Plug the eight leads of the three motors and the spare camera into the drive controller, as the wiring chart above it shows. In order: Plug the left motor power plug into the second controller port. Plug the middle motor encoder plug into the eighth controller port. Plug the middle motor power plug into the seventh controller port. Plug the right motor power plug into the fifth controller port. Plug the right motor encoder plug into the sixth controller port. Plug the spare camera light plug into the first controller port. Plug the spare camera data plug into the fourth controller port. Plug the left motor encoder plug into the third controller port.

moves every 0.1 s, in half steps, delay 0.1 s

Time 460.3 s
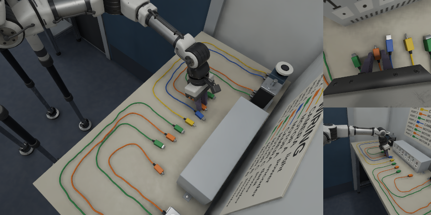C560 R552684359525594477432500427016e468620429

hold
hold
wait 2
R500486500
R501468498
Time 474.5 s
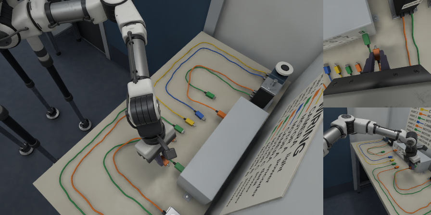C560 R517669303525594478433500426016e477606403

R567524528500494500500
R546526509e504516489
R522518499
R509506501
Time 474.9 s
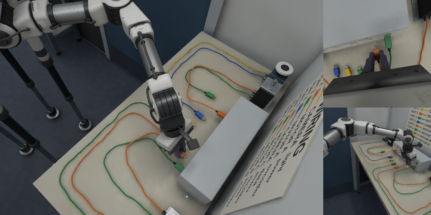C560 R530674308525594479435500424016e477610402

R502500501
hold
R501500498
R508500495
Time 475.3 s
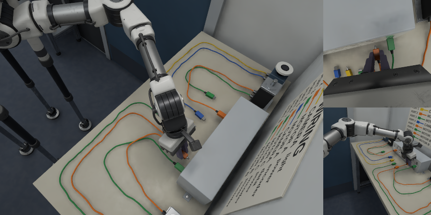C560 R530674308526594479435500424016e477610402

R512500491502500501500
R517500487
R518500485
R518498485
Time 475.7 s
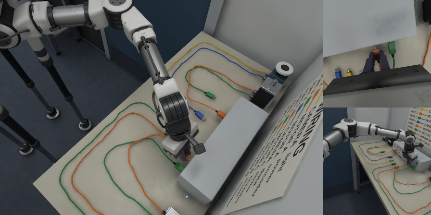C560 R532674306524595480435501424016e478611398

R517500487
R516500489
hold
R504500498
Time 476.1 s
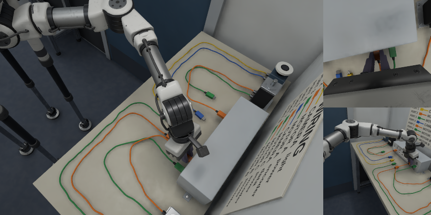C560 R534674305524595480435501424016e478611396

R499500502
hold
R497498501
hold
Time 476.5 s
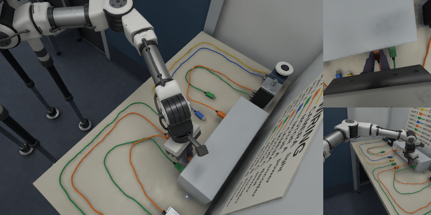C560 R534674305526594479435501424016e478611397

hold
R497498501500500500510
hold
hold
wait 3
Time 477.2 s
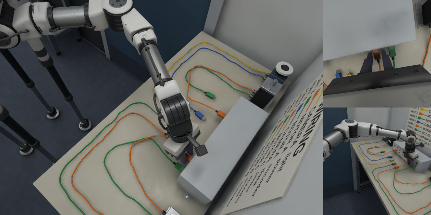C560 R533674305526594479435501424026e478611398

R497492505
R489472510e495480516
R477466526500498500500e490472536
R464476549500494500500e485472556
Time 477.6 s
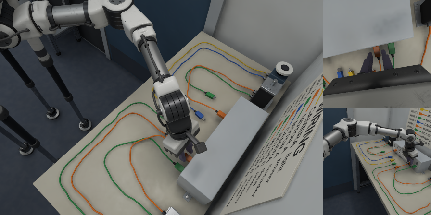C560 R530669309526594480436501423026e477608401

R452494574500492500500e478480580
R444504590498490499500e469484596
R446508587498490499500
R456510570
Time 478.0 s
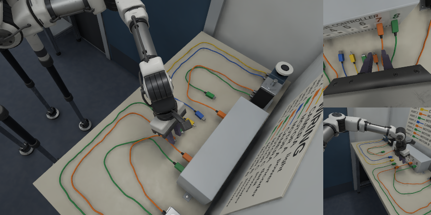C560 R520670326528594480442501419026e472604419

R472506544
R488504521
hold
hold
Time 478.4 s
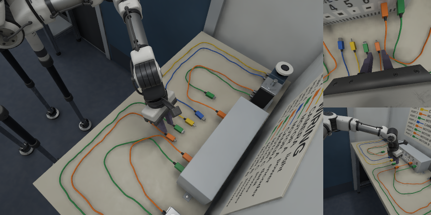C560 R517670330528594480442501419026e469604425

R507520500
R514540499
R517550494e510524487
R515546490e510518483
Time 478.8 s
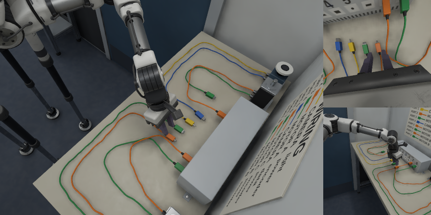C560 R519677329528594481442500419026e470608424

R506530490
R497518489
R499514490
R504522493500498500474
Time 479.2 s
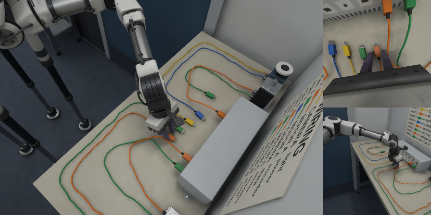C560 R520682327528594481442501419026e472610421

R508520495
R504512498500500500500
hold
hold
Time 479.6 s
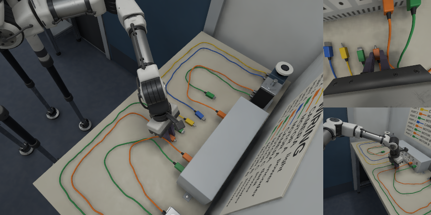C560 R521684326528594481442501419016e472612420

R500502500
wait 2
R500488500
R502472501
R511452502500502500500
R523446504500504500500e497474501
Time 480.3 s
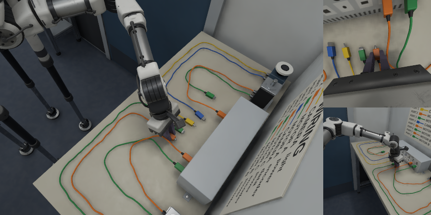C560 R521679327528594481442501419016e472610421

R549460508500506500500e501486494
R570478507500508500500e506502485
R578494498500510500500e513514470
R571498486500508500500e516510458
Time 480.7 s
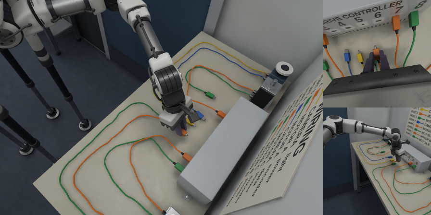C560 R534673327526594479437500422016e473609417

R556502480
R541502482
R521500489
R507500497
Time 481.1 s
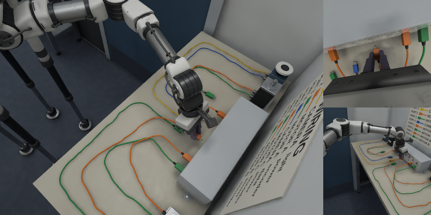C560 R543674324526594479436500423016e476611410

hold
hold
R508500495
R515500490
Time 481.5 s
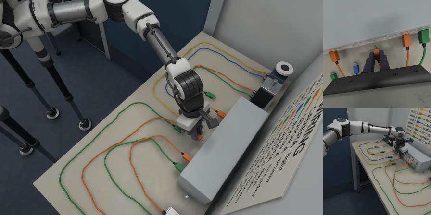C560 R543674324526594479436500423016e476611409

R518500485
R518500485
R518500485
R517500487
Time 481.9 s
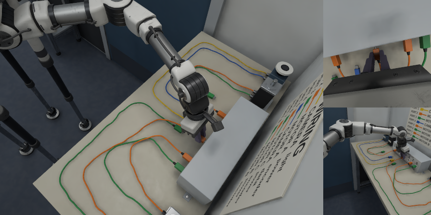C560 R546674322525595480436500423016e477612405

R514500488
hold
R502500497
R497500501
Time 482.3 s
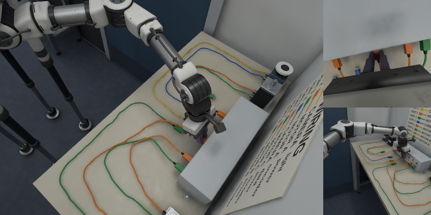C560 R547674321526594479436501423016e477613404

R496500502
hold
hold
R497498501502502501510
hold
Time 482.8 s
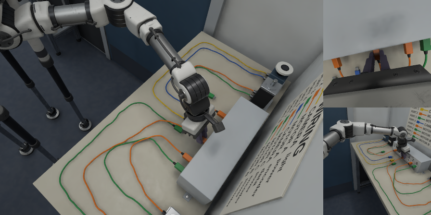C560 R547674321526594479436501423016e477613405

hold
hold
R499498502
R493482508e497482510
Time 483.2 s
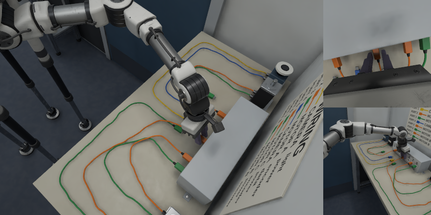C560 R546674321526594479435501424026e477613405

R484466516500498500500
R469468537500496500500
R455486557500494500500
R444502578500492500500e465484591
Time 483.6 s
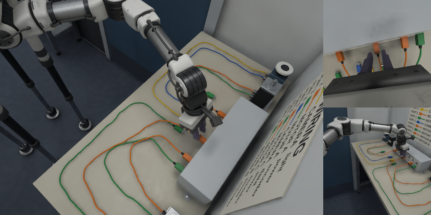C560 R541668328527594480437501422026e474608414

R436510585499490502500e457486596
R444510574499492502500e459490580
R459508553500494500500e469496556
R479506527e483498529
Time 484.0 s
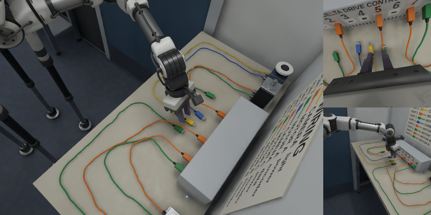C560 R530670343528594481442501419026e466606431

R492502509e494500510
Re500500500
R500500500
R499502497
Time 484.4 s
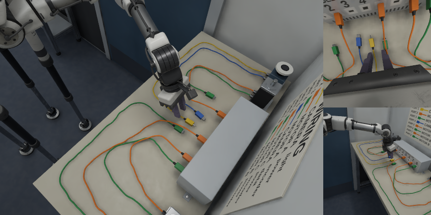C560 R529670344528594481442501418026e466606432

R490502485500502500500
R479504469
R466506452500504500500e511498481
R462510443500506500500e516494470
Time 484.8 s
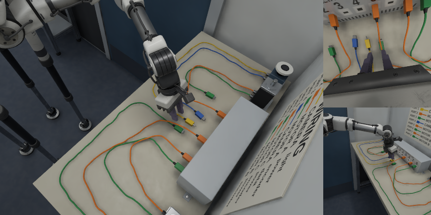C560 R524671337528594480440501420026e467606430

R473520451
R492534467
R504542481
R511542490
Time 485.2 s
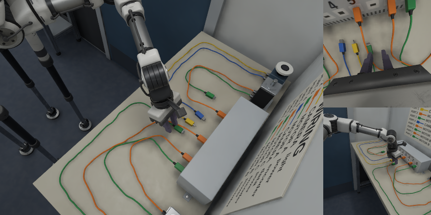C560 R522677331527594480439501420026e470608424

R518526506
R519512518
R521502527
R520502526e494496510
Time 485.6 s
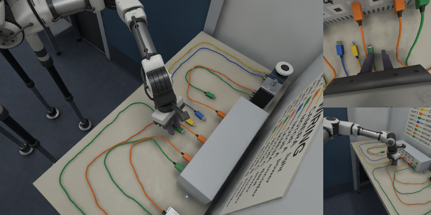C560 R526681334527594480439501420026e470611425

R517512515
R512522503500500500474
R507520497
R502512497
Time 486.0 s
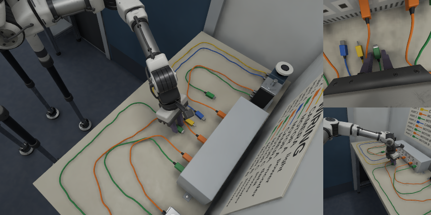C560 R528684335527594480439501420026e470613425

hold
R500502500
hold
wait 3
R500486500
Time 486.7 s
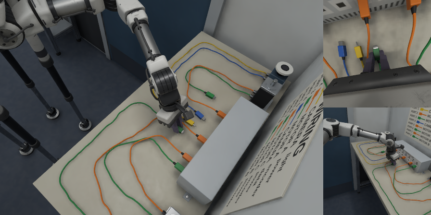C560 R528684335527594480439501420016e470613425

R498470496
R491464483500502500500
R486472469
R499480455500504500500e515490467
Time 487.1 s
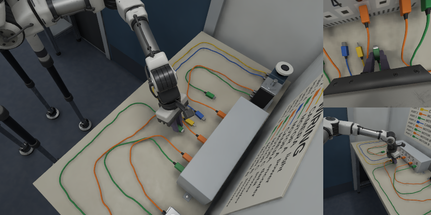C560 R527679332527594480439501421016e470610424

R518482446500506500500e521490449
R535484442500506500500
R540486445500504500500
R535488453498502499500
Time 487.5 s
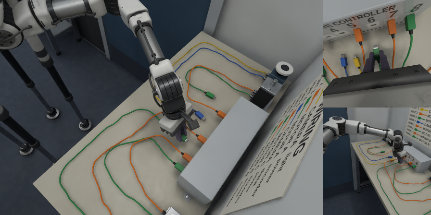C560 R532675321526594479436500423016e475610412

R528490465
R516494481
hold
R501500498
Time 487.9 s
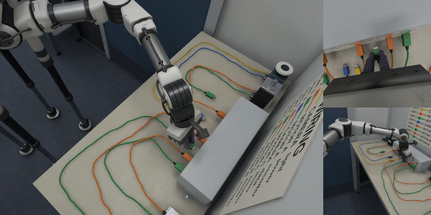C560 R536674316526594478436500423016e476611407

R500500500
R501500498
R508500495502500501500
R515500490
R520500486e506496474
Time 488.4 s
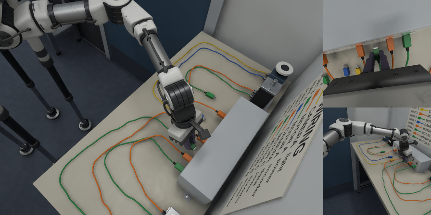C560 R537674315526594479436501423016e477611405

R520500486
R517498487
R515500486
R514500488
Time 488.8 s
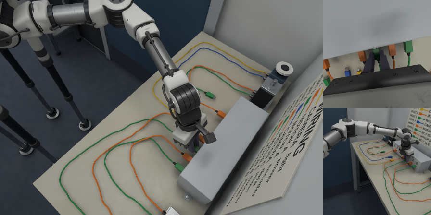C560 R540674313525595480436501423016e477611401

hold
R502500497
R497500501
hold
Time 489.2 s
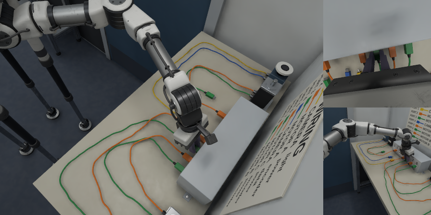C560 R540674313526594480436501423016e477611401

R496500500
hold
hold
R497498501499502502510
hold
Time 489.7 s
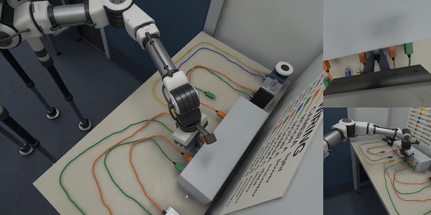C560 R540674313527594479436501423016e477611402

hold
hold
hold
R500502500
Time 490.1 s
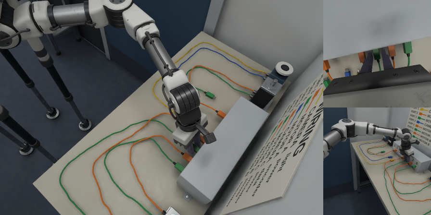C560 R540674313526594479435500424026e477611402

R496492502
R490478508
R488468521
R488472537500498500500
R489484561500496500500e485482554
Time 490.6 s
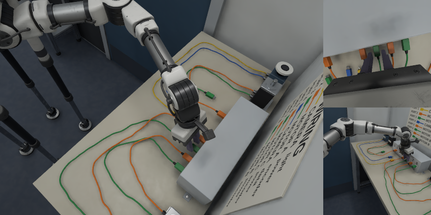C560 R538669316526594479435500424026e476609407

R490500583500494500500e476486572
R491508597500492500500
R491510602500492500500
R494506589
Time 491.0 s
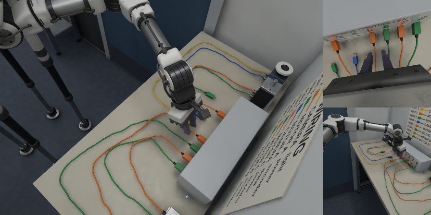C560 R536669333527594480439501421026e471607423

R495506567500498500500e476500548
R498504538e484492528
R500502516e494496510
hold
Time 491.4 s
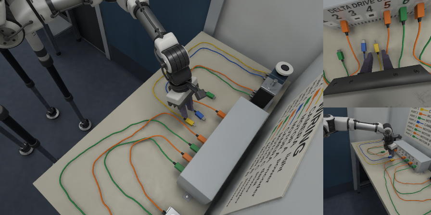C560 R535670345528594480441500420026e467607430

hold
hold
R502514497
R506532494
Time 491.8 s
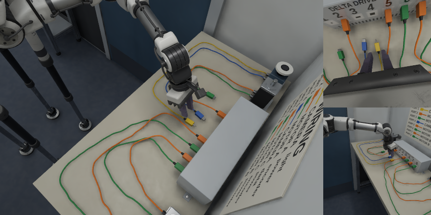C560 R536672345528594480440501420026e467608430

R511550490
R514556488
R513550489500502500500e510522483
R511536490500502500474
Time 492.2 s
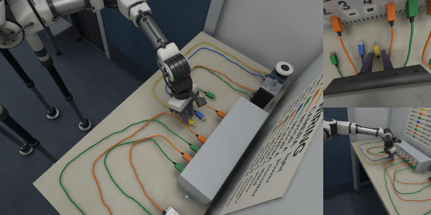C560 R538682343527594480440500420026e469614427

R508520495
R504510498
hold
hold
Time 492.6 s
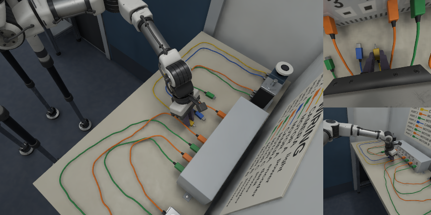C560 R539684342527594480440500420016e470615426

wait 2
R500488500
R502470501
R512448507
R525440520
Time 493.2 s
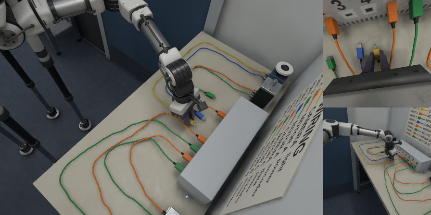C560 R539680342527594480440500420016e470613426

R546442536500502500500e498478499
R565456550500504500500e500486496
R579470559500506500500e508504486
R582488558500506500500e513514478
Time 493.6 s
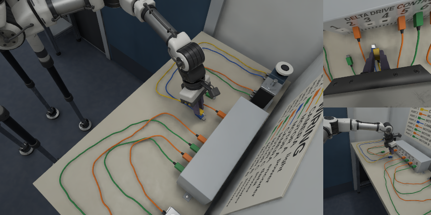C560 R550669350527594479438500421016e470610425

R580508541e516520465
R574522521499502497500e524524452
R557526501501502498500
R541522494
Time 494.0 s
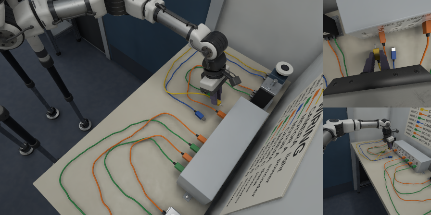C560 R566671357526594478436500423016e474615416

R523514493
hold
hold
hold
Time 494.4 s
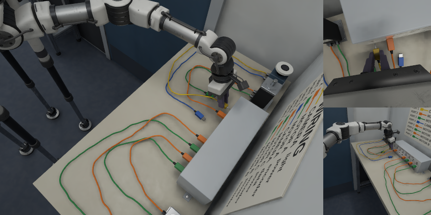C560 R570674356526594479436500423016e475617412

R508500495
R515500490
R518502485
R519502483
